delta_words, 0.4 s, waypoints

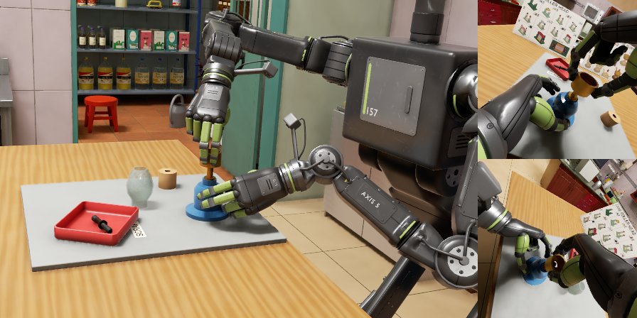R -31 325 1098, -4 100 0, -14 -1 -99, 34, tips 15 22 124, 23 70 125, 6 72 125, -10 43 56, -22 42 51. L -15 403 1084, -68 50 53, 61 0 79, 66, tips 15 -7 124, 24 -87 125, 6 -87 125, -10 -40 66, -21 -39 60. Base. Camera 459, 2 29 96, 100 -7 0

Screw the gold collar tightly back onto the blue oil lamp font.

R down 7 away 1 tipaway 0 close 15t504535488i498482495m500483493r500499501l500500500 L left 10 down 3 away 9 tipaway 0 open 1t500500500i500500500m500500500r500500500l500500500 B500500500
